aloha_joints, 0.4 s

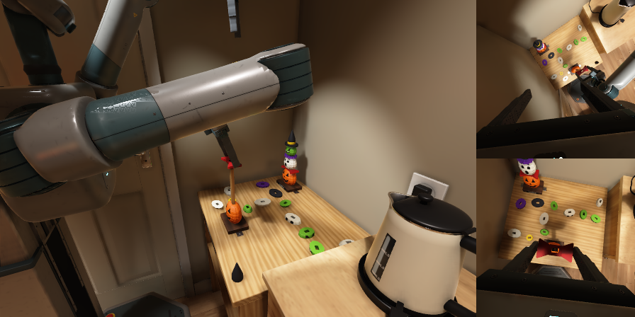R joints 104 14 -93 123 -98 91 113, 505 9 286, 34 -3 -94, -7 -100 0, 91. L joints 152 -16 147 48 33 109 140, 612 180 713, 6 -3 -100, -48 -88 0, 128. Torso joints 712. Base. Camera 253 -659 577, 36 85 -38, 92 -40 -3
[2.647, -0.280, 2.558, 0.833, 0.576, 1.898, 2.436, 1.00, 1.809, 0.248, -1.626, 2.144, -1.704, 1.586, 1.966, 0.71, 0.712, 0.000, 0.000, 0.000]

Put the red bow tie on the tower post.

[2.647, -0.280, 2.558, 0.833, 0.576, 1.898, 2.436, 1.00, 1.780, 0.243, -1.650, 2.144, -1.742, 1.578, 1.983, 0.66, 0.712, 0.000, 0.000, 0.000]
